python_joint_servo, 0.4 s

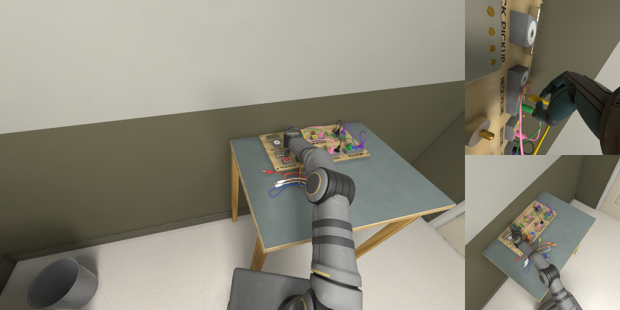R joints 7 67 20 51 66 -22 -142, 783 -41 68, 50 -68 -54, 84 54 9, 2, tips 14 28 91, 15 46 92, 5 38 52. Torso joints 540. Base. Camera 20 171 654, 69 10 -71, 15 -99 0
arm.servo_j([0.122, 1.169, 0.357, 0.893, 1.155, -0.391, -2.481])
arm.gripper.move(0.002)
arm.move_thumb(0.014, 0.028, 0.091)
arm.move_index(0.015, 0.046, 0.092)
arm.move_middle(0.005, 0.038, 0.052)
torso.move(0.540)
base.move(0.000, 0.000, 0.000)

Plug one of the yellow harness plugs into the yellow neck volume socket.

arm.servo_j([0.116, 1.183, 0.354, 0.879, 1.160, -0.398, -2.481])
arm.gripper.move(0.000)
arm.move_thumb(0.014, 0.035, 0.088)
arm.move_index(0.016, 0.039, 0.088)
